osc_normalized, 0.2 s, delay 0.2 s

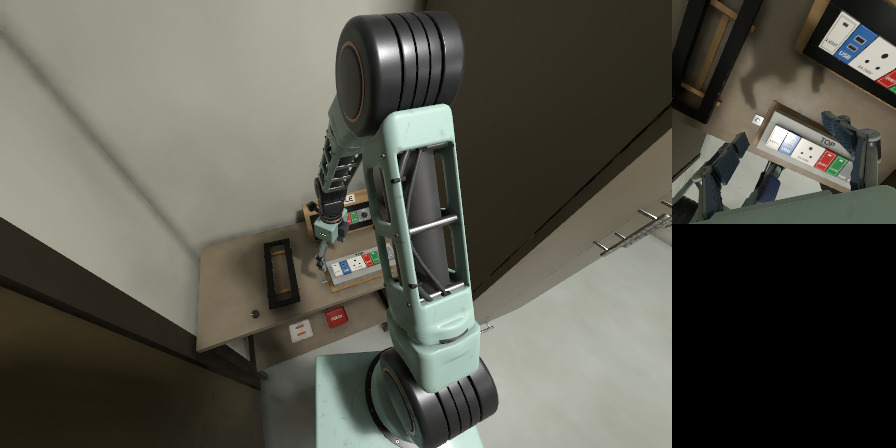R 428 116 89, -1 0 -100, 86 -52 0, 120. Base. Camera -2 130 725, 66 -4 -75, -7 -100 0

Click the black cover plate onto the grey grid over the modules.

[-0.022, 0.279, 0.001, -0.006, -0.001, -0.348, -0.74, 0.000, 0.000, 0.000]
